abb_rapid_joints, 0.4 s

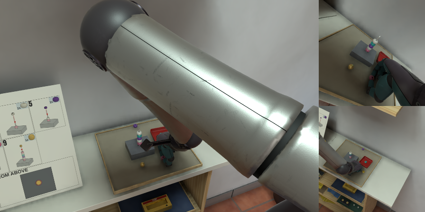R joints -16 77 -34 104 -25 -36 58, 540 -109 4, 0 0 -100, 97 -26 0, 4, tips 17 33 107, 18 60 108, 6 43 74, -10 40 66, -22 39 59. Torso joints 809. Camera 70 244 630, 67 -47 -57, -56 -83 2
MoveAbsJ [-16.2,76.8,-34.5,103.8,-24.9,-36.0,57.7], vmax, fine, tool0;
g_MoveTo 4.1;
Set_thumb [17.1,32.6,106.7];
Set_index [18.0,59.9,108.3];
Set_middle [6.3,43.4,73.8];
Set_ring [-9.8,40.2,65.8];
Set_little [-21.6,38.8,59.3];
Set_torso [808.8];

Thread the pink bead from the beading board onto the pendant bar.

MoveAbsJ [-15.9,64.6,-33.8,105.3,-37.2,-29.0,61.3], vmax, fine, tool0;
g_MoveTo 0.5;
Set_thumb [18.2,37.4,104.2];
Set_index [19.1,54.5,105.9];
Set_middle [6.3,43.5,68.5];
Set_ring [-9.8,40.3,60.7];
Set_little [-20.4,39.9,55.9];
Set_torso [809.6];
